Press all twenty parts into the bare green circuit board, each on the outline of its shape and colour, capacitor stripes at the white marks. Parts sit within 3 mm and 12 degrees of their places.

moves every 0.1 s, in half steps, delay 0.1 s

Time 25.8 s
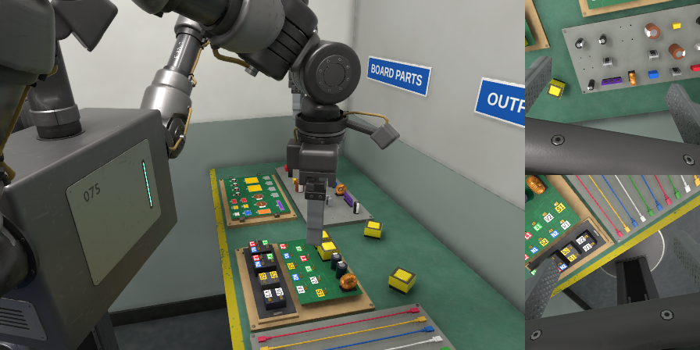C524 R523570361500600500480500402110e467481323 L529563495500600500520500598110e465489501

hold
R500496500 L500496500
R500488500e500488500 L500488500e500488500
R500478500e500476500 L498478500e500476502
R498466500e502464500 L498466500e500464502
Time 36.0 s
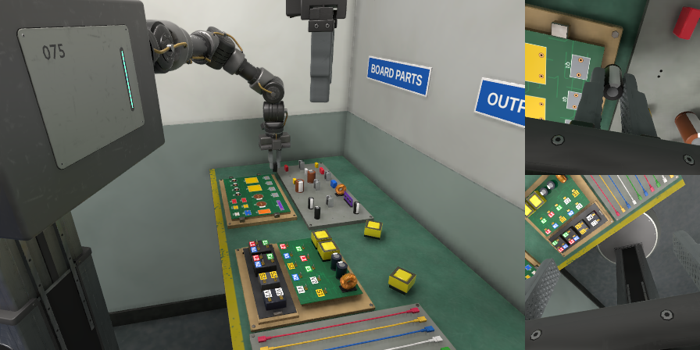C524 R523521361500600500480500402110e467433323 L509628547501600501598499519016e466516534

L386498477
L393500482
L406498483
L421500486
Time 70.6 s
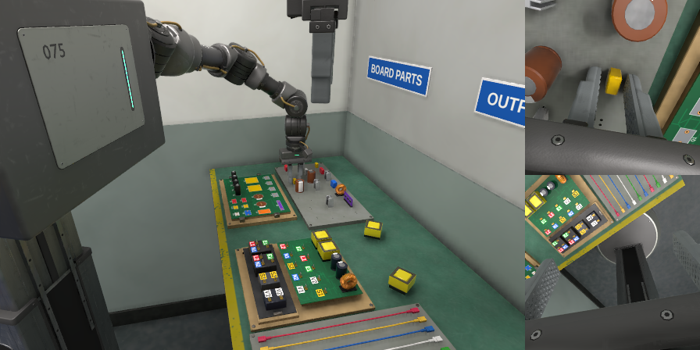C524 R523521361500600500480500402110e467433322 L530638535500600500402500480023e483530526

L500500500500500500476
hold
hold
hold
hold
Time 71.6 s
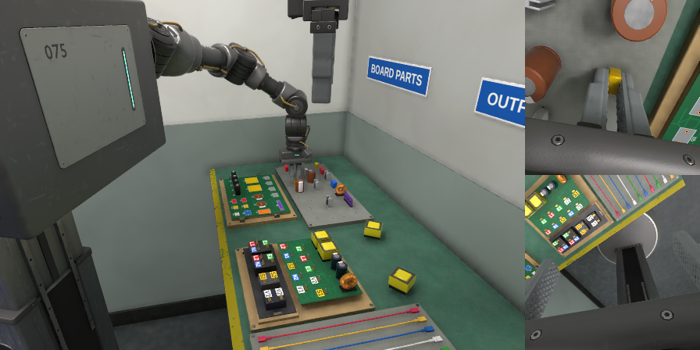C524 R524522362500600500480500402110e467433322 L530638535499600500402499481010e482530526

L443444450
L410448418
L400466408
L406488409
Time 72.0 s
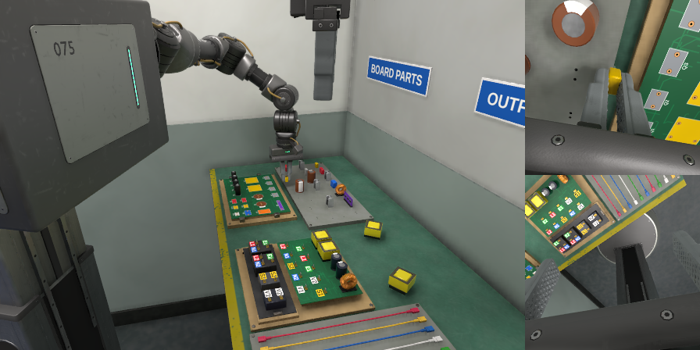C524 R523521363500600499480499402110e467432321 L519631526501600501402501481010e473522531

L412500419
L416508430
L415512438
L412504433
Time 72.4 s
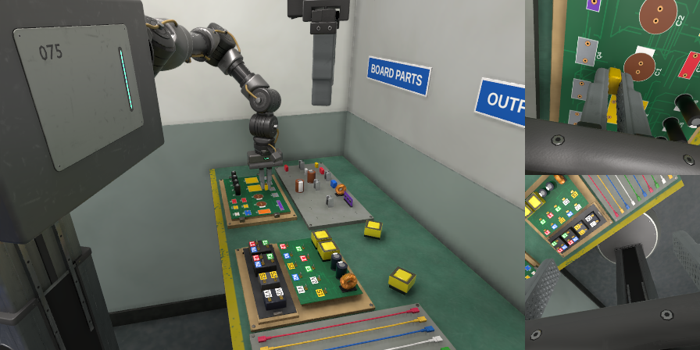C524 R524522360500600500480500402110e467433322 L501631508501600501402501481010e466517534

L411496425
L419494424
L435496438
L452502455
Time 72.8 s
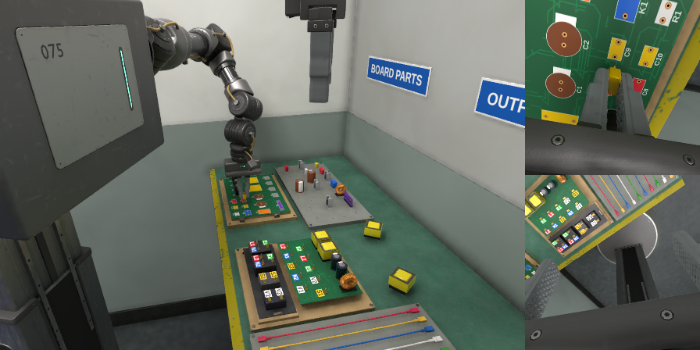C524 R523521360500600500480500402110e467433322 L484631493501600501402501480010e464517534

L468510477
L486516491
L495512497
L498504498
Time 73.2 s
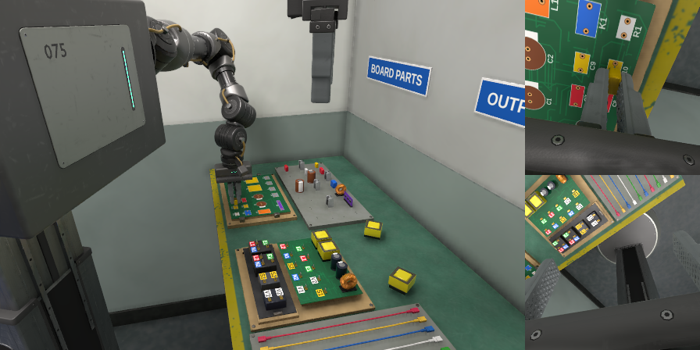C524 R523522362500600500480500402110e467433322 L478633489500600500402500481010e465520534

L500500498
hold
hold
hold
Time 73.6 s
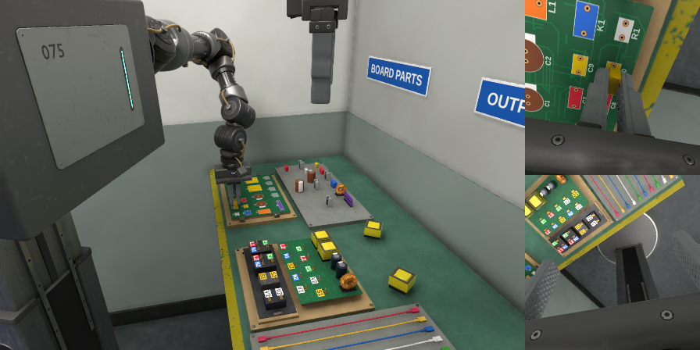C524 R523522361500600500480500402110e467433322 L478633489500600500402500481010e466520534

L500502500
L500502500
L500506500
L500512500
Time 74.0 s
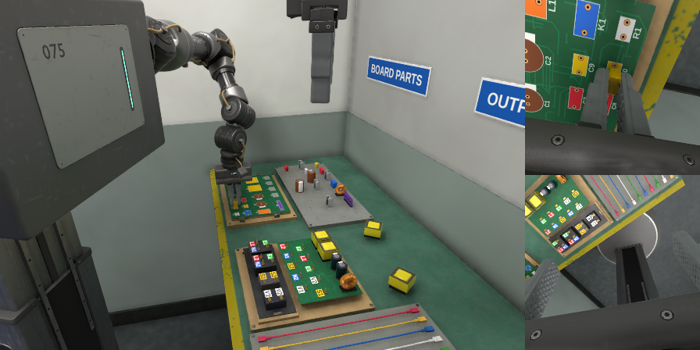C524 R523521361500600500480500402110e467433322 L478634489500600500402500481010e466521533

L500520500
L500526500
L500532500
L500536502
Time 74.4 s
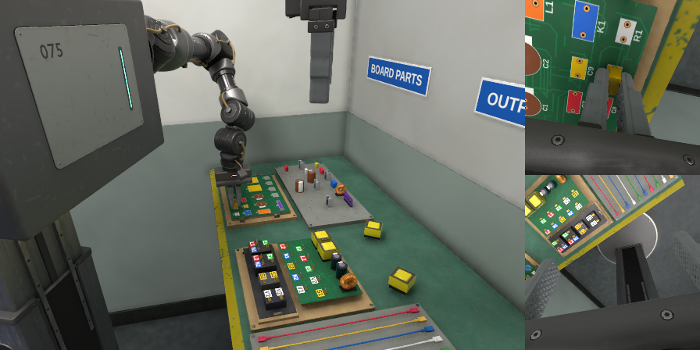C524 R523521360500600500480500402110e467433322 L478636489501600501402501480010e466522533

L500534502
L500532502
L500518502
L500506502
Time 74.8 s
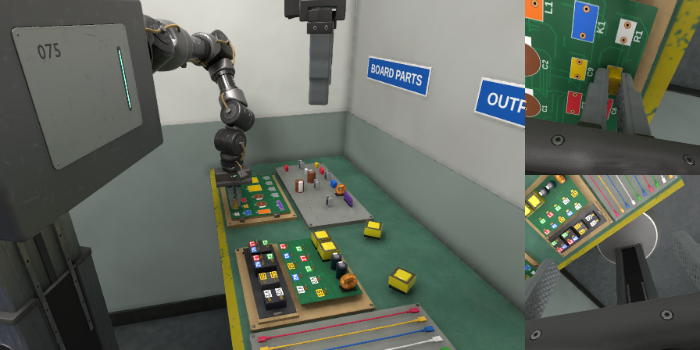C524 R523522360500600500480500402110e467433322 L478636489501600501402501480010e466522533

L500502502
hold
hold
hold
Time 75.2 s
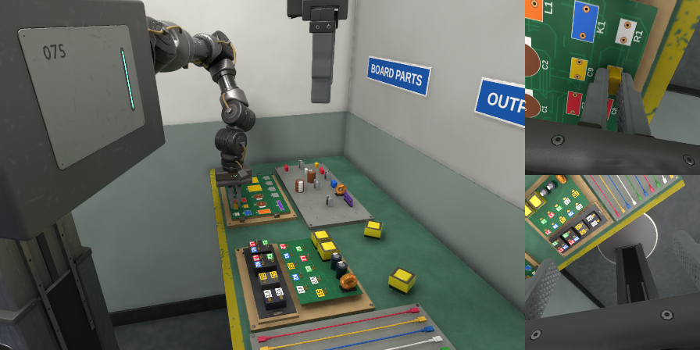C524 R523521361500600500480500402110e467433322 L478636489500600500402500481010e466522533

L500502502500500500510
hold
hold
hold
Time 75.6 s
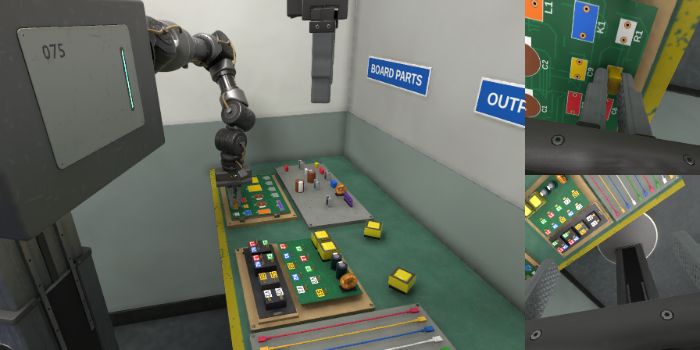C524 R523521361500600500480500402110e467433322 L478636489500600500402500481018e466522533

L500498500
L500490498
L502478498
L509458496
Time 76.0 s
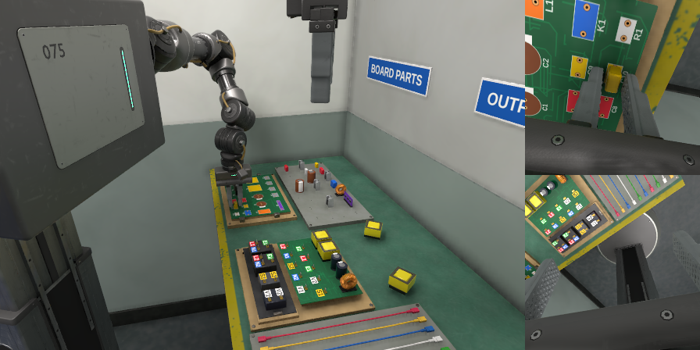C524 R523521361500600500480500402110e467433322 L478635489500600500402500481020e466521533

L520444490500496500537
L551450480500490500500
L580468469500484500500
L597486463502480500500
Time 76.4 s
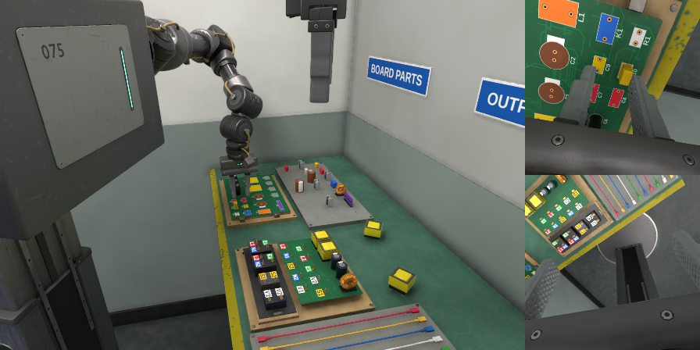C524 R523521361500600500480500402110e467433322 L486625486501600500403501476040e466518534

L604496460502476502500e576544467
L604500460500474500500
L604500458500470500500
L600502459500468500500
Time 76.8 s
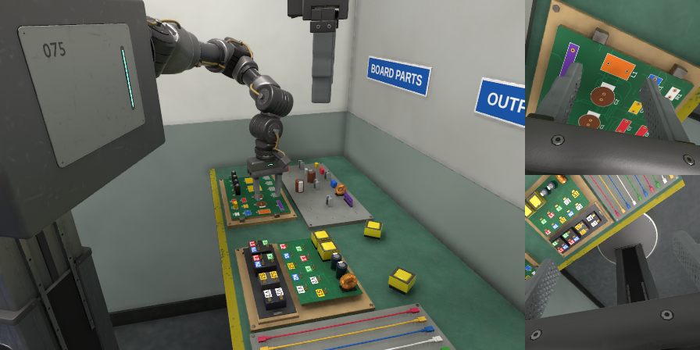C524 R523522361500600500480500402110e467432322 L507624479500600500409500459057e480526528

L602500460500466498500
L602500462502464498500
L602500460500462500500e575508442
L602500460500464500500e576494440
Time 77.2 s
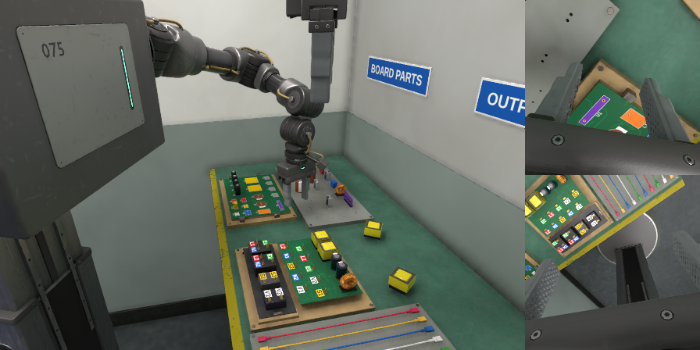C524 R523521361500600500480500402110e467432322 L528624471500600500422500438057e494533518

L604498460500464498500e575490434
L600498459500466498500e569492430
L602498460500468498500e569488424
L604500460500472500500e564498417
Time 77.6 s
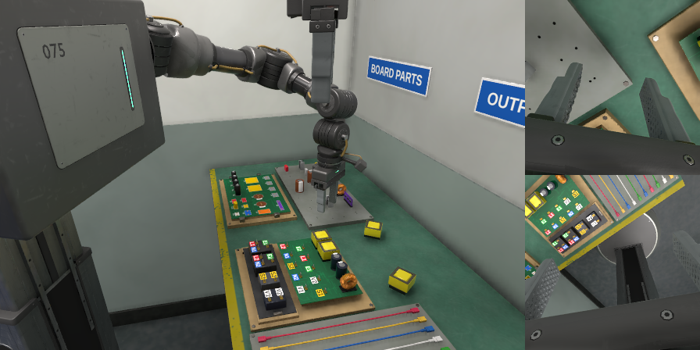C524 R523521361500600500480500402110e467433322 L550624463500600500440500420057e510532505

L602500462500474500500e561504410
L593504464500478498500
L586506467500482498500
L564520474502488498500
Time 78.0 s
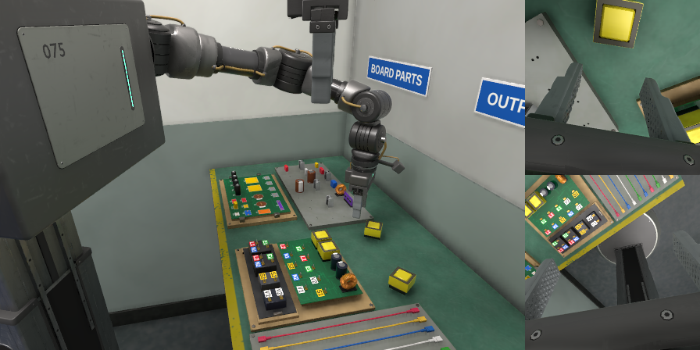C524 R523522361500600500480500402110e467433322 L571624455500600500455500410057e522532487

L542530484502492498500
L520532494
L506524499500498500500
L500514502
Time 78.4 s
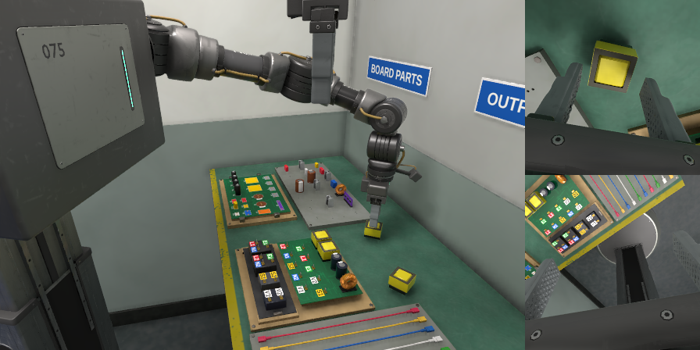C524 R523522361500600500480500402110e467433322 L579630452500600501460500408057e528535473

hold
hold
hold
L500510498
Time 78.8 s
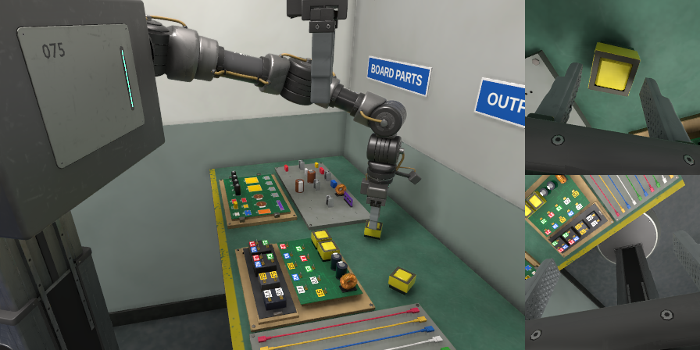C524 R523521361500600500480500402110e467433322 L579631452500600500461500408057e528536472

L500522500
L498530500
L500530502
L500524500
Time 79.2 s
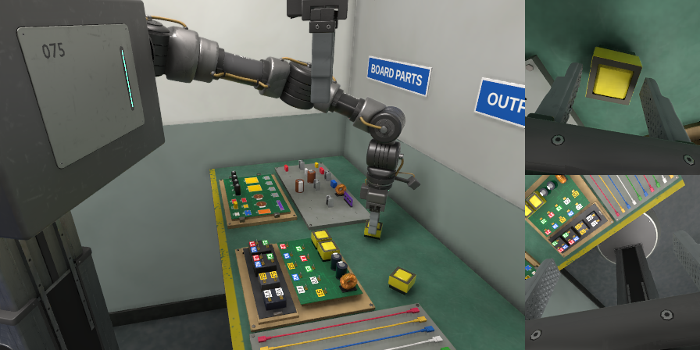C524 R523521361500600500480500402110e467433322 L579636452500600500461500408057e528539470

L500514498
hold
L500502500
L500500500500500498460
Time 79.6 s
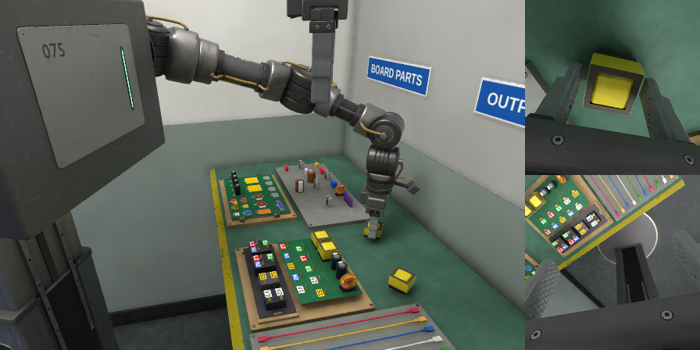C524 R523521361500600500480500402110e467433322 L579638452500600500460500408057e528540468

L498500500500500498460
L500500500500500500460
L500500500500500500460
L500498500500500500490
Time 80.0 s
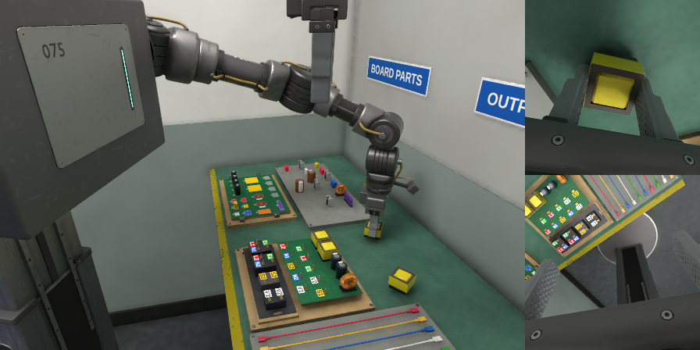C524 R523521361500600500480500402110e467433322 L579638452500600501460501408043e527540469

L498490502500500500490
L497478505500500500490
L482464517
L465454534
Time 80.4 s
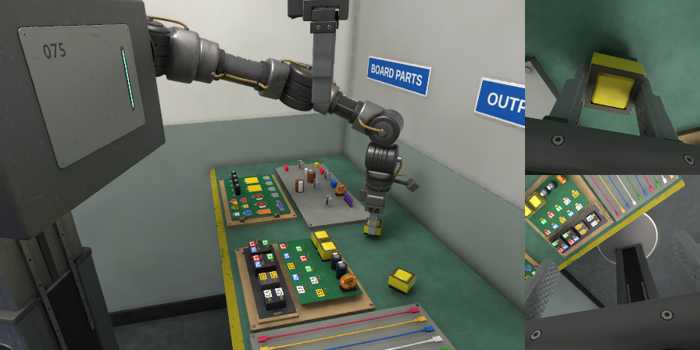C524 R523522361500600500480500402110e467433322 L577634453500600501460501408042e527538474

L446456554498496500500
L431466570498492502500
L421478578500488502500
L421486578500488500500
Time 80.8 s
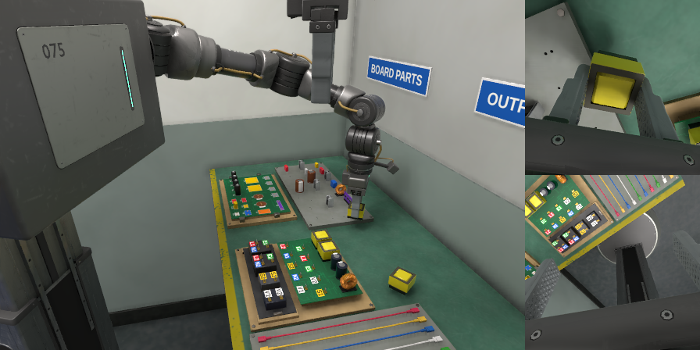C524 R523521361500600500480500402110e467433322 L564627466501600500465500406042e517533495

L421492578500486500500
L421494578500484502500
L421496578500482502500
L420498580500482500500
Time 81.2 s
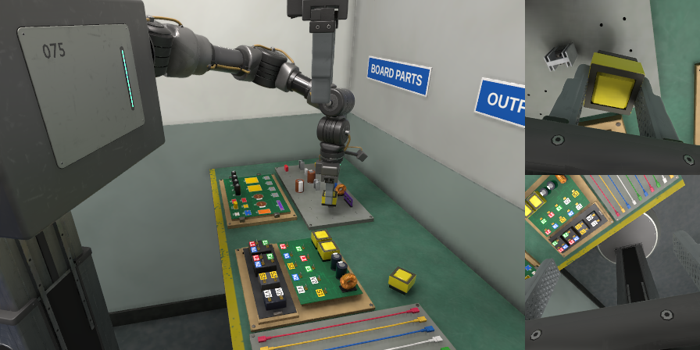C524 R523521361500600500480500402110e467433322 L550626480500600500474500403042e506531509

L420498580500480500500
L421498578500480500500
L421498578500478502500
L421498578500478500500
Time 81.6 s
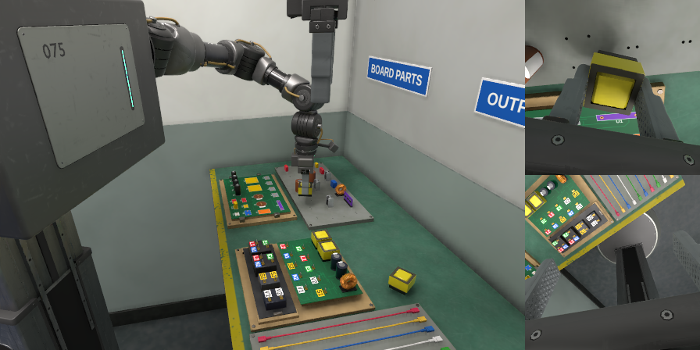C524 R523521361500600500480500402110e467433322 L533626497501600500488501401042e490527522

L423498576500478500500
L423498578500480500500
L423498578500482500500
L420498580500482500500
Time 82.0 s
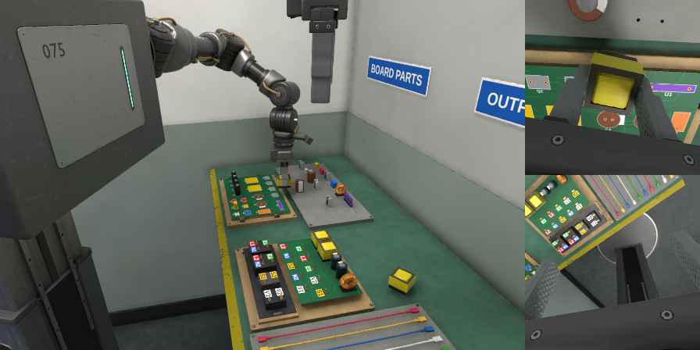C524 R523521361500600500480500402110e467433322 L515626515500600500505500400042e470518532

L421498578500484500500
L421498576500486500500
L424500574500488500500
L433504566500490500500e455474509
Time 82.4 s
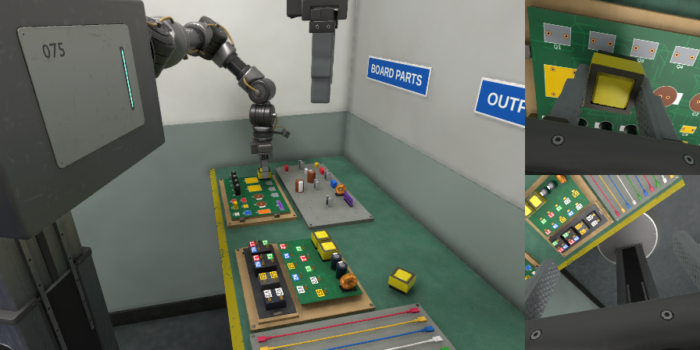C524 R523521361500600500480500402110e467433322 L500626529500600500515500401042e460512535

L448512553500492500500e473488505
L464518536e489502502
L480520518
L495518505
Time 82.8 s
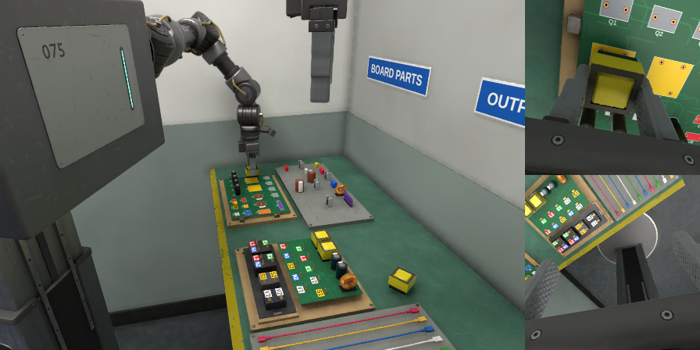C524 R523521361500600500480500402110e467433322 L490630539501600500519500402042e454509536

L498510500
L500502498
hold
hold
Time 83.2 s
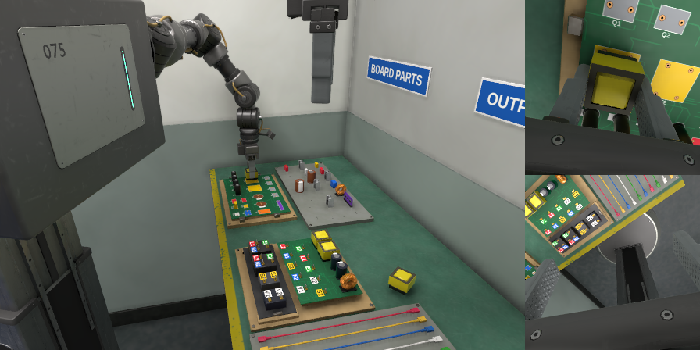C524 R523522361500600500480500402110e467433322 L490632539500600500519500402042e455510536

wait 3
L500500498
L500506498
L498512500
L498518500
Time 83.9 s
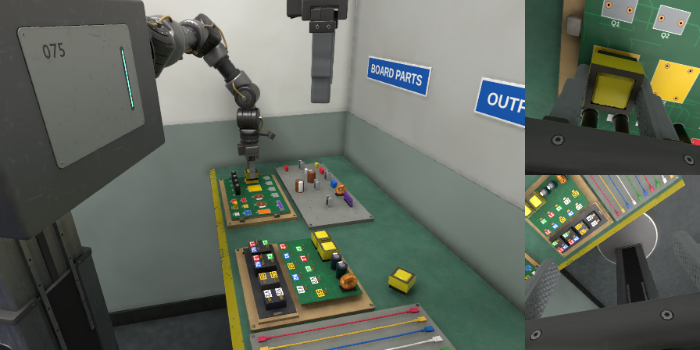C524 R523521361500600500480500402110e467433322 L490632538500600500519500402042e456510536

L500522500
L500524500
L500530500
L500532500
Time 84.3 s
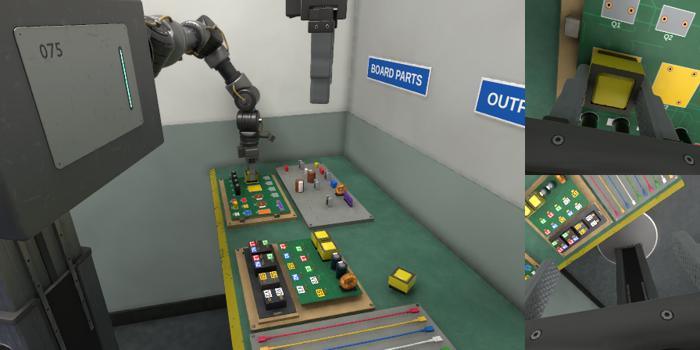C524 R523521360500600500480500402110e467433322 L490634538500600501519501402042e457512536

L500530500
L500516500
L500504500
L500502500
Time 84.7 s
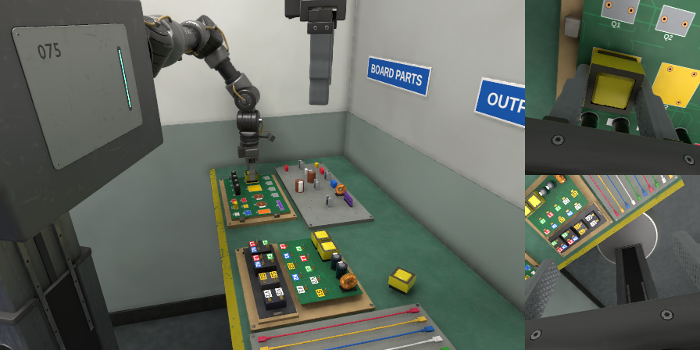C524 R523522360500600500480500402110e467433322 L490634538500600501519500402042e457512536

L500500500
hold
hold
L500502500500498500510
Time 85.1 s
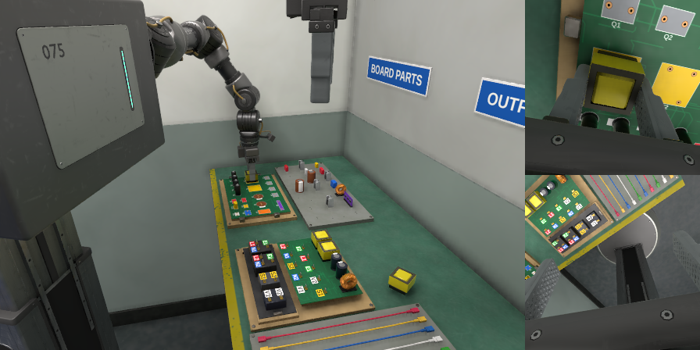C524 R523521361500600500480500402110e467433322 L490634539500600500519500402042e457511536

L500502500500498500509
hold
hold
L498498498
